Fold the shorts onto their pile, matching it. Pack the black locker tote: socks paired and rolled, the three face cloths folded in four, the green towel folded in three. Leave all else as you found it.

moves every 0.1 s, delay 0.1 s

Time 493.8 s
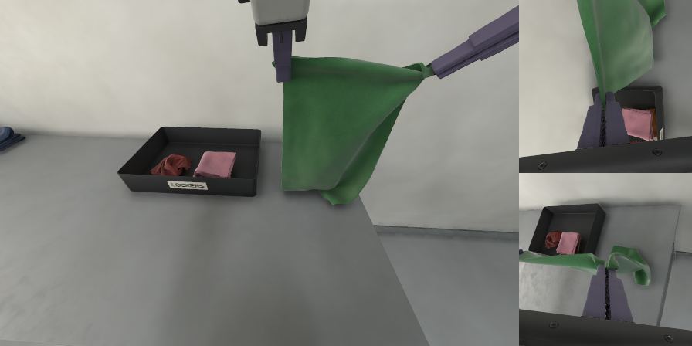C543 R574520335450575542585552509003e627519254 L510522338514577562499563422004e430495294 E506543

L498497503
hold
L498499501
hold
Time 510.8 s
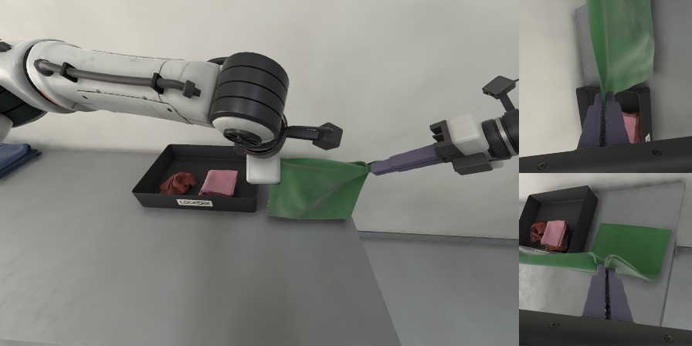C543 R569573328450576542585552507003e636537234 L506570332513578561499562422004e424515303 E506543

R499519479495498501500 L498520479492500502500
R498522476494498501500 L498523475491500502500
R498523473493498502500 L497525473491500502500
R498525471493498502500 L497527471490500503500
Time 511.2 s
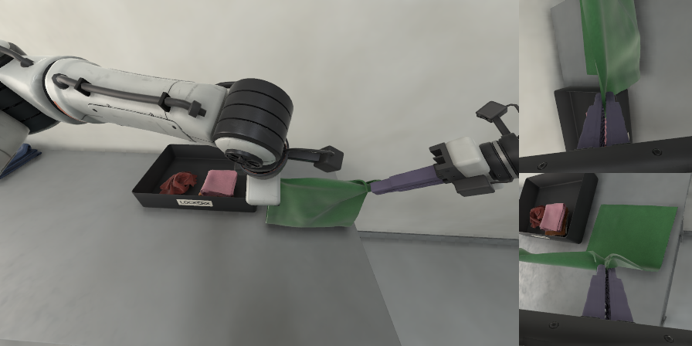C543 R568582318447578534584554505003e637539228 L505580321510585551498552414004e426519305 E506543

R498526471493497502500 L497528471490500503500
R498525472494497501500 L497528472490500502500e505510503
R498523473494498501500 L497526474490500502500
R499523474494499501500 L498524475491500502500
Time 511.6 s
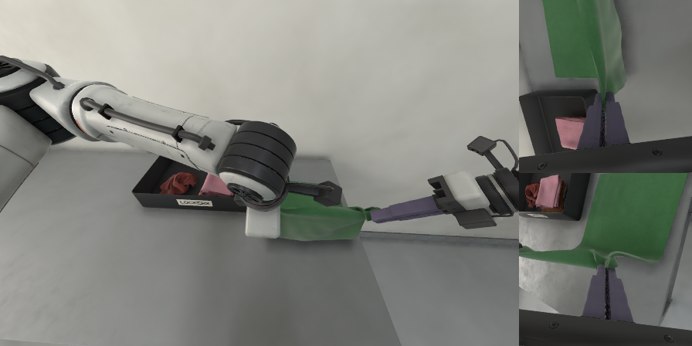C543 R567594306444579525582557503003e637539221 L504592309507592538496538408004e428524306 E506543

R499522477495498501500 L498523476492500502500
R498521478496498501500 L498522478492500502500
R498521478496499501500 L498522479492500501500
R498521478495499501500 L498523479492500501500
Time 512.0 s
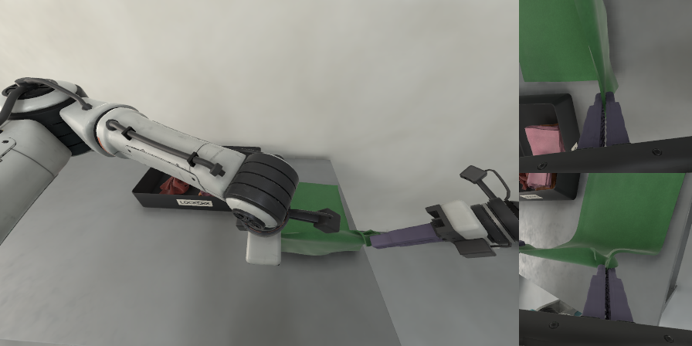C543 R567603295443580518581558501003e637539216 L503602299504596527495527404004e431530307 E506543

R499522479495498501500 L497523479492500502500
R499522479496498501500 L498522479492500502500
R499521479496499501500 L498522479492500501500
R499521479496499501500 L498522479493500501500
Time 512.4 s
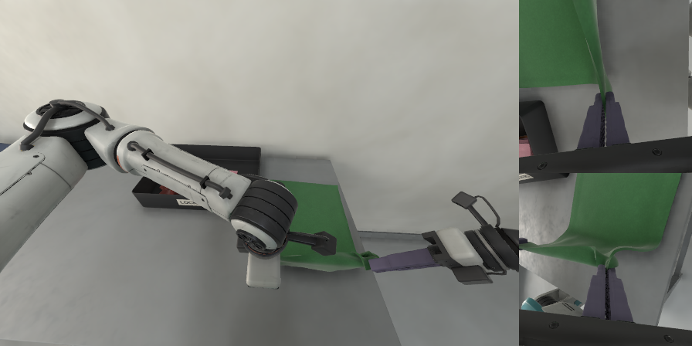C543 R566613286441580511580560499003e637539213 L503612289502599515495515401004e432537308 E506543

R498520480497499500500 L498521480494500501500
R498519480497499500500 L498520481494500501500
R499518482497499500500 L498518483495500501500
R499518483497499500500 L498518483496500500500
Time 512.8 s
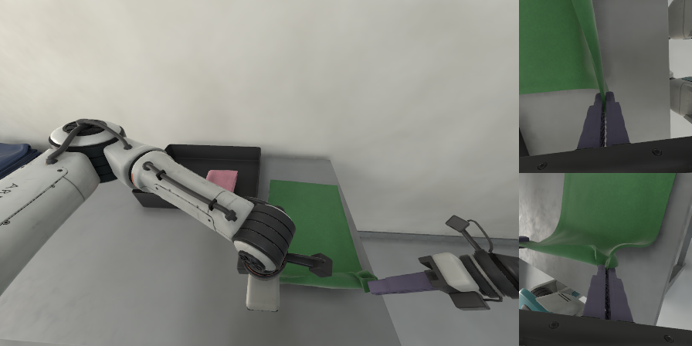C543 R565622277440580506580560497003e637538211 L502621281500600507495507400004e434544308 E506543

R499517483497499500500 L499517483497500500500
R499516483 L499517484498500500500e505508500
R499516483498500500500 L498517484498500500500e505510499
R499516483497499500500 L498516484498500500500e502513499
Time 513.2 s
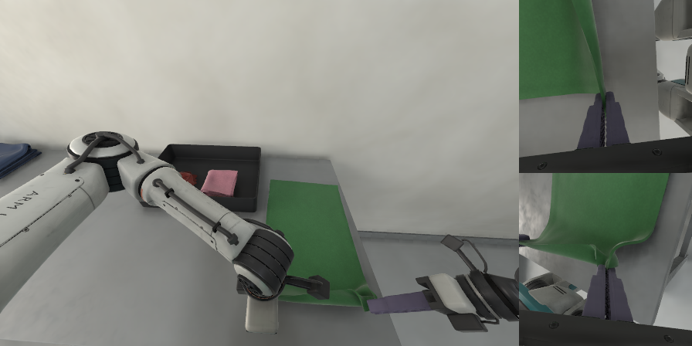C543 R565629270440580503580560496003e637538210 L501629274500600503495503400004e436549308 E506543

R499516484 L498516484498500500500e504513498
R499515485498499500500 L499515485498500500500
R499513486 L499513486
R499511489498500500500 L499511489499500500500
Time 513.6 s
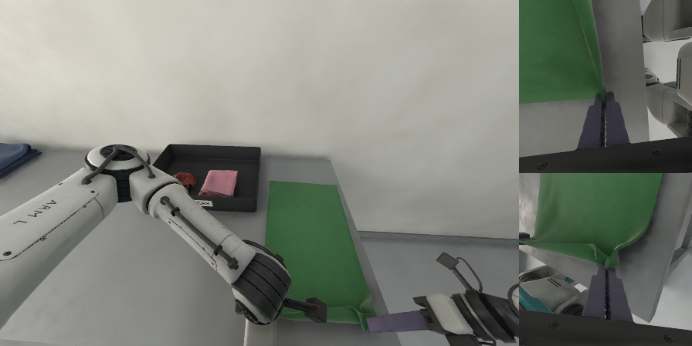C543 R564635264440580500580560495003e637539210 L501635268500600501495501400004e438554307 E506543

R499507492 L499508492
R500505495499500500500 L500505495
hold
hold
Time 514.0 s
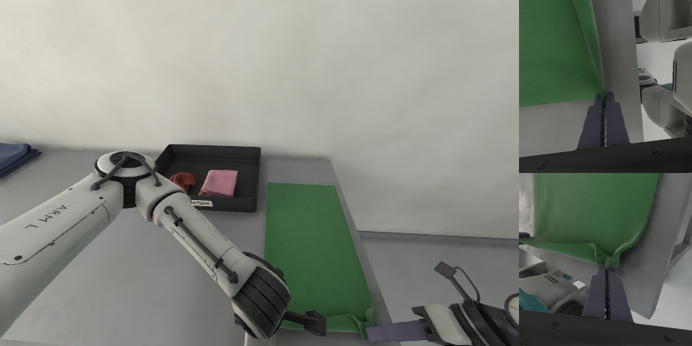C543 R564638260440580499580560494003e637539211 L501638264500600500495500400004e440557306 E506543

R500500500 L499500500499500500500
hold
hold
R501500499500500500514 L500501500500500500514
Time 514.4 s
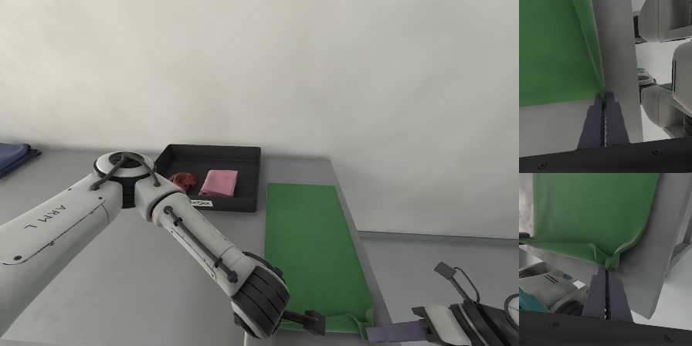C543 R564638260440580499580560494003e637539211 L500638264500600500495500400004e439557306 E506543

R501500499500500500526 L500501500500500500538
R501499499
R502499499500500500532 L500500500499500500540
R502499499 L500500500499500500540
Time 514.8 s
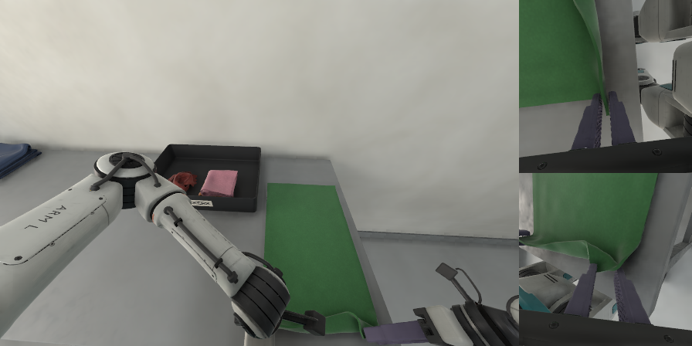C543 R565638260440580499580560494039e637538210 L500639264500600499495499400034e439557306 E506543

R502498499500500500505e500501495 L500500501499500500540
R502497499 L500500501499500500524
R503497498 L500499501
R505495499 L501496501
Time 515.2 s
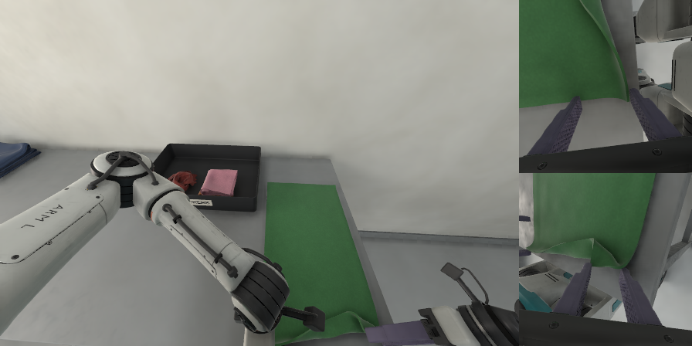C543 R565636259440580499580560494044e636538208 L500638265500600498495498400076e438557306 E506543

R507493500 L501493501
R509490500500500499500 L500489501
R511487499499500498503 L500485502
R511486499 L501483502
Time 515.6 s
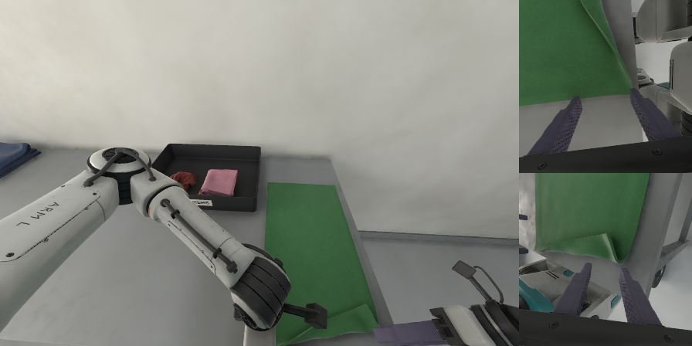C543 R570632259441581498581559494044e636535204 L501633265500600498495498400076e438554307 E506543

R511487499500500498504e497497486 L501483502
R509488499 L501484502
R505489500500499498500 L501487502
R502492501501497497500 L502491504
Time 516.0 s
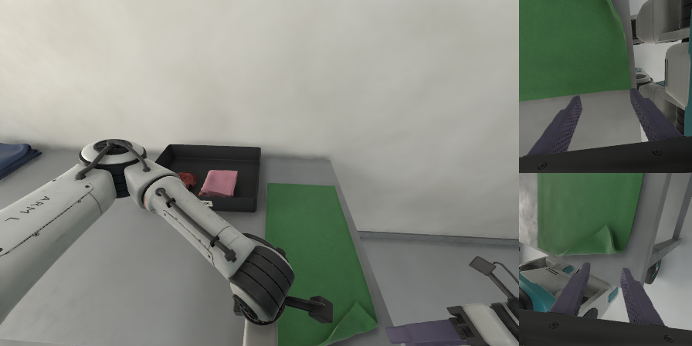C543 R573627259443582498582556494048e634534199 L501627266500600498495498400076e438550308 E506543

R501493503504494497500 L502493506
R500494505506490497500 L502494507
R499494507507488496504 L502494508
R499494509508487495500 L503494509
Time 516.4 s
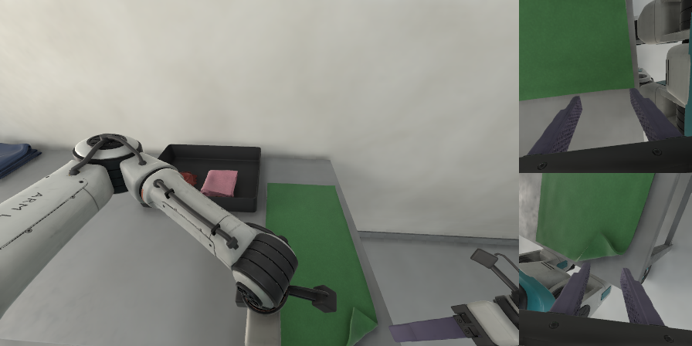C543 R573624261448586498585552510048e635534200 L502624269500600498495498400076e437548308 E506543

R499494511508486495506 L503494511500500500497
R499494513508486494500 L503494512500500500497
R499494514508486494500 L504495513
R498495516507487493500 L504495514
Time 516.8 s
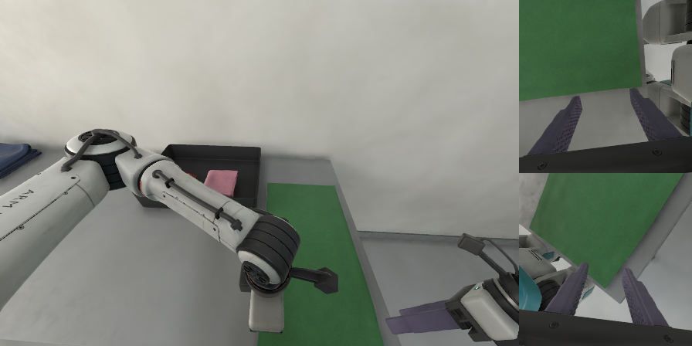C543 R573621266456590499584541535054e636536204 L503621274500600498495498400073e436546308 E506543

R498495517506486493503 L504495515
R498495518506486493500 L504495516
R499495518506486493500 L504496516501500500500
R498495518505485493500 L504496516
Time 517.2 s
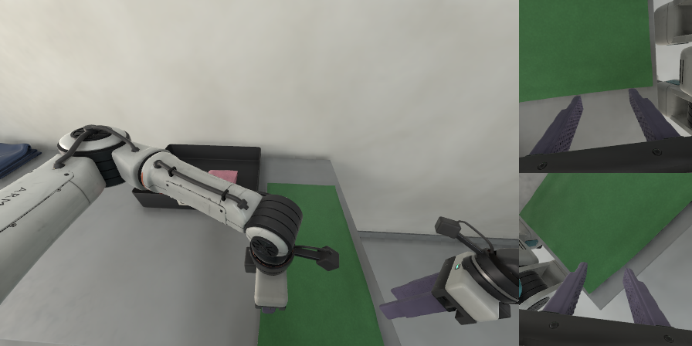C543 R572620273466594499579530553057e637539212 L505619280500600498495498400073e435545308 E506543

R498496519505485492504 L504495516501500500497
R499496520505486492500 L504496517
R499496520504485493500 L504496516500500500496
R498496519504485493500 L504496515e500495500
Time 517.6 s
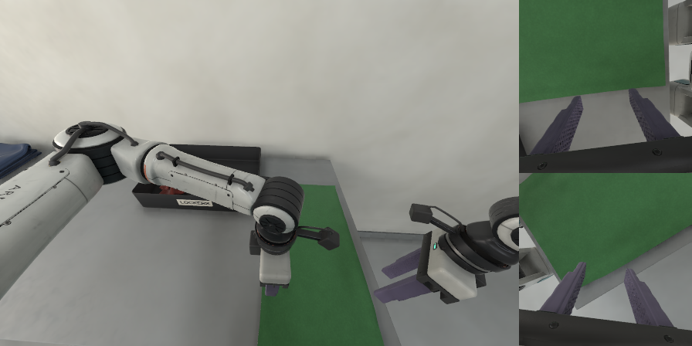C543 R572617283478598499565515574061e637543228 L507617289500600499495499400069e434543308 E506543

R498496519504485493500 L504497516e501495500
R499497517503485493500 L504498515e500496501
R499498516502485493503e494505526 L503498514501500499500
R499497516502485494500e492498526 L503497513
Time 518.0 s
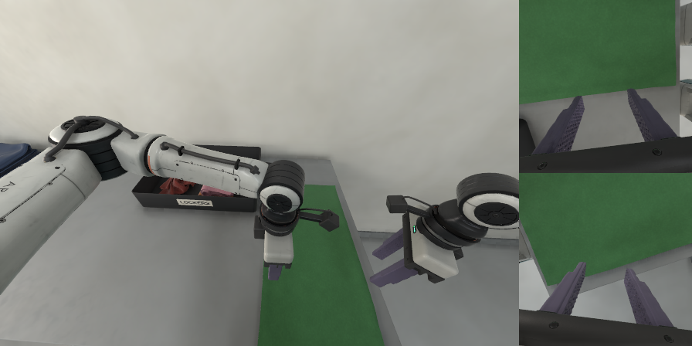C543 R571615290488599500550507587061e635543238 L508615294500600499495499400069e435541308 E506543

R498497515502484494504 L503497512501500500497
R499499513501484495500 L502499510
R500498512501485496500 L503498510
R499498509501485497500 L502499508
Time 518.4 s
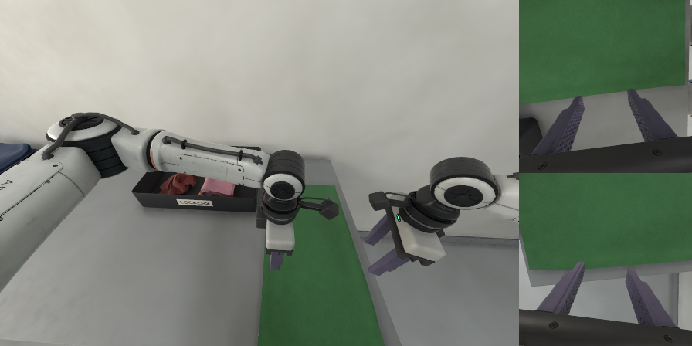C543 R570615297496600500525501597065e631544249 L509615300500600499495499400066e435540308 E506543

R499499507501485497500 L501499506
R499499506501488498500 L501499504
R500500503500492499500 L501499503
R500500501500496499500
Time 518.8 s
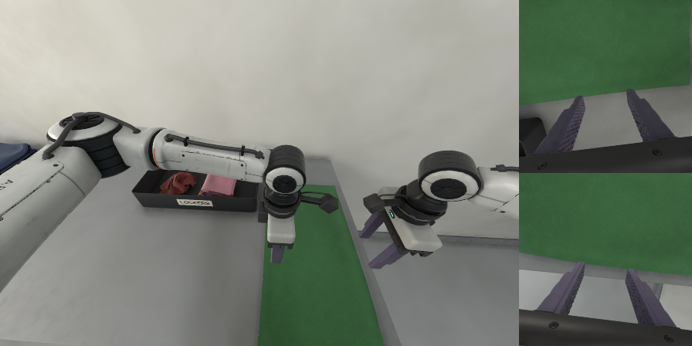C543 R570614299500600500506500600065e630544253 L510614302500600499495499400066e435540308 E506543

hold
hold
hold
R500503499 L500504499
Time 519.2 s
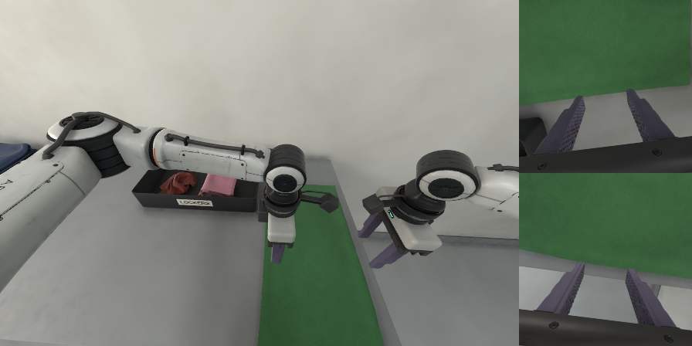C543 R570614299500600500505500600065e629544253 L510614302500600500495500400066e435540308 E506543

R500508498 L500508498500500500497
R499514496 L499514496
R499519494500500500497 L499520494
R498524493 L499524494
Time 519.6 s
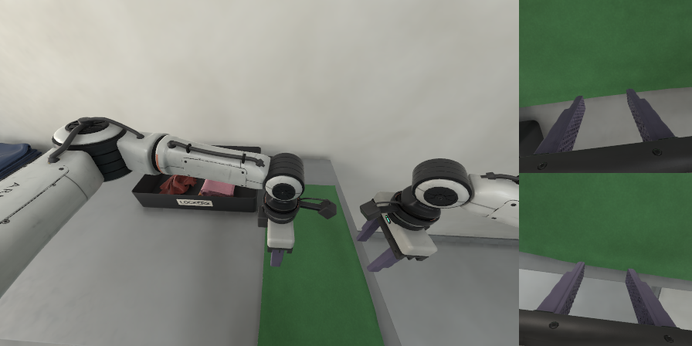C543 R570620298500600500506500600065e630546252 L510620301500600500495500400063e436544308 E506543

R498526493 L499526494
R498526494 L499526494
R498526494 L499525494501501500497
R499523495 L500523495
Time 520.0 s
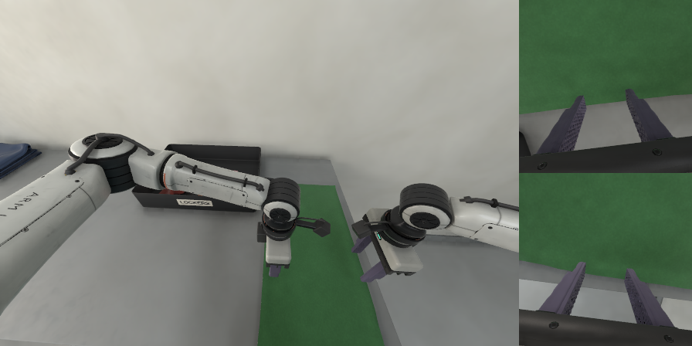C543 R569632295500600500506500600062e629551252 L509632298500600500494500400060e436550307 E506543

R500519497 L500520497
R500515499500500501497 L500515499
R500513500500500500497 L499512500
R500511500500500500497 L500510499
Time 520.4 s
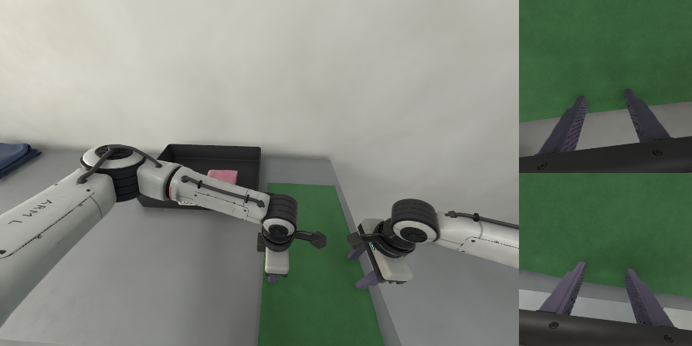C543 R569638294500600500506500600062e629553252 L509639297500600500494500400060e437553307 E506543

R500508500e499500502 L500509500
R500506500 L500507501
R499504501 L500505500
R500504500 L500503499
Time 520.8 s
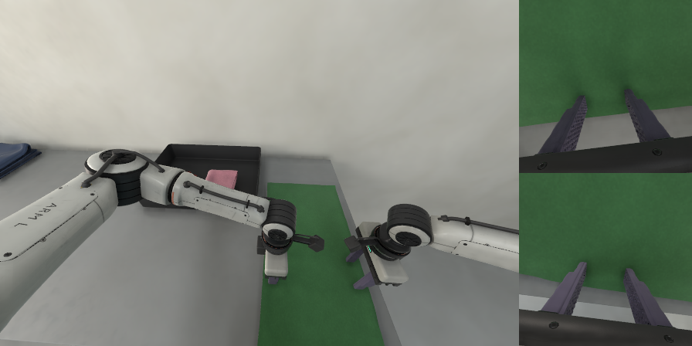C543 R569642294500600500505500600059e628554253 L509642297500600500494500400060e437556306 E506543

L500502500
R500502499 L500502500
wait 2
R500502501500501500493 L500502501500500500490
R501502502500501500490 L500502502500500500490
